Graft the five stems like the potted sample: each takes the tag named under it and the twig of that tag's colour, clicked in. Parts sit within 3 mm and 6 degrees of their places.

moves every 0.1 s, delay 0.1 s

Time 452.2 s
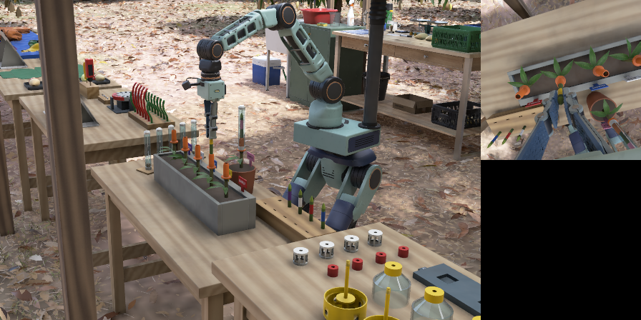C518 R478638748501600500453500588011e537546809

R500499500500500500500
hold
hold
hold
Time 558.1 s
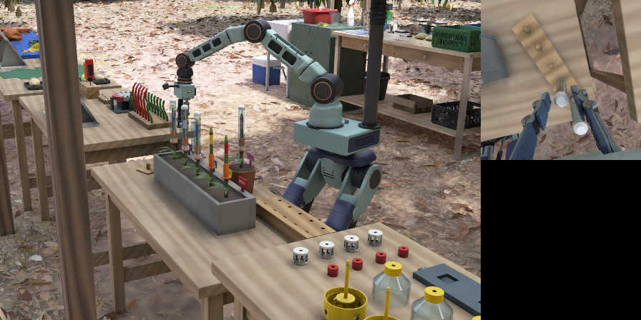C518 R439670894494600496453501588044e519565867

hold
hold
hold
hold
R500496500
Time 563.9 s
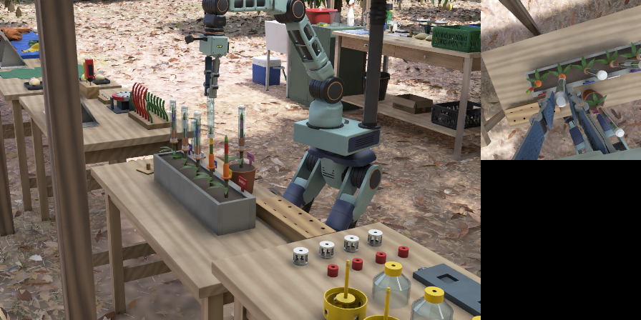C518 R478604747494600496453501588025e546540811

R500543501
R500537501
R500529501
R500519500
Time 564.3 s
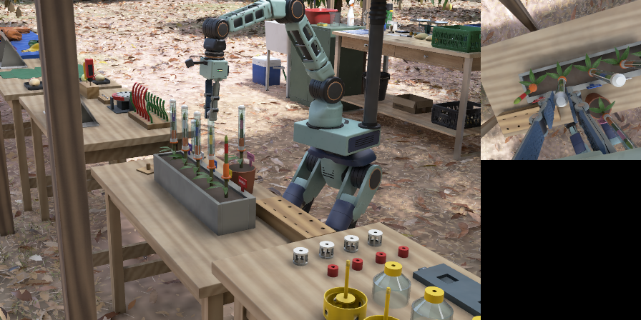C518 R478623748494600496453500588025e545540811

R500509500
hold
hold
hold
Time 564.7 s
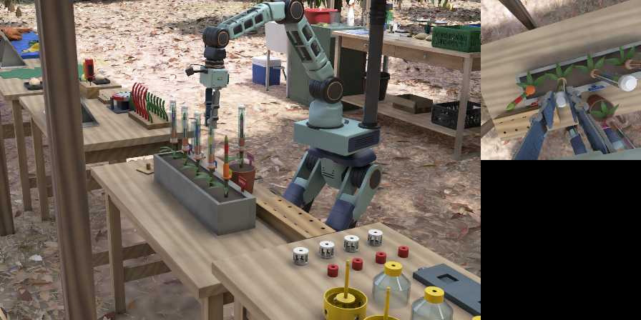C518 R478628748494600496453501588025e544541810

R500500500500500500519
hold
hold
hold
hold
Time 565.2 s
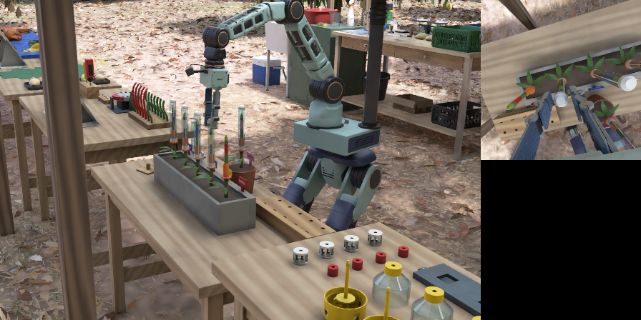C518 R478628748494600496453501588042e544541810

hold
R500496500
R500489500
R500483500
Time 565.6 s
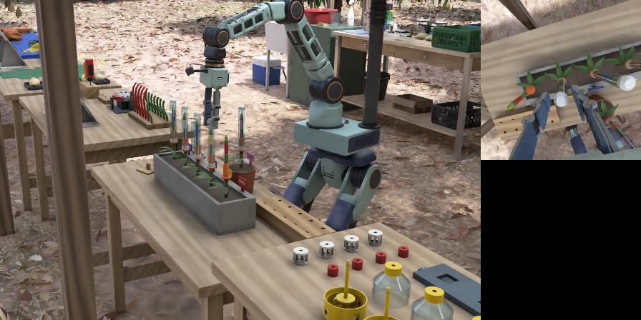C518 R478627748494600496453501588044e544541810

R500479500
R498475508
R496471523
R493475539
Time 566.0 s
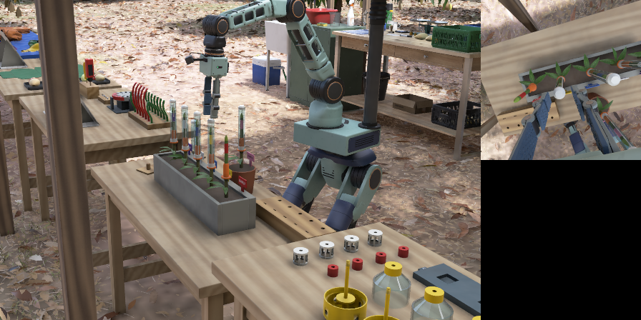C518 R477617750494600496453501588044e546540812

R492487549
R491498553
R491503553
R491506554
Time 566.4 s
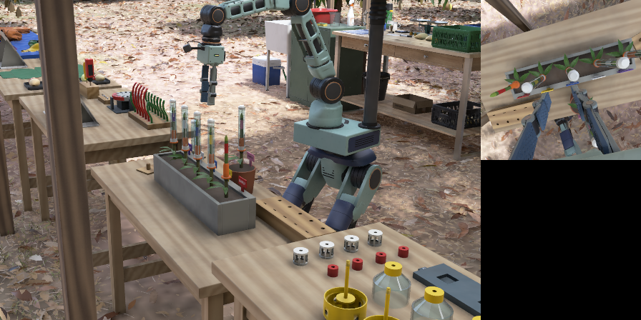C518 R474612771494600496453501588044e551535821

R490508554
R490510554
R491511553
R491512552
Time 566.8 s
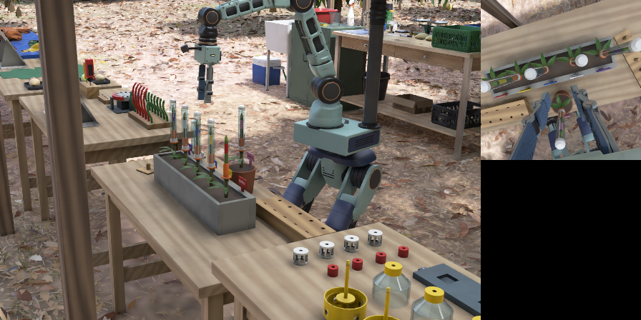C518 R469616795494600495453501588044e555532828

R491513552
R491514552
R491514551
R491515551
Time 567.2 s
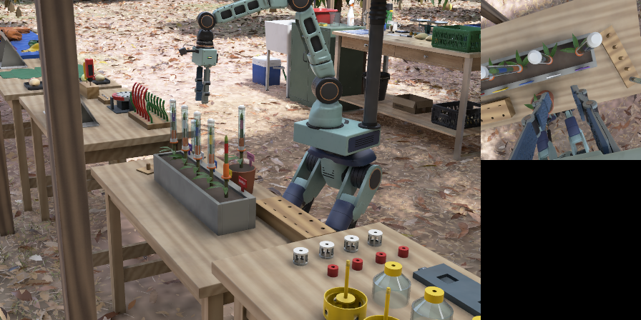C518 R466622818494600495453501588044e555532833

R491515552e491504516
R491516553
R491516552
R491517550
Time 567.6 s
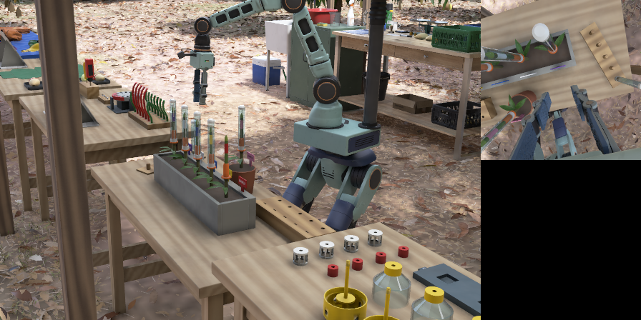C518 R462629841494600495453501588044e551534840

R491518550
R491518552
R491519551
R492519550
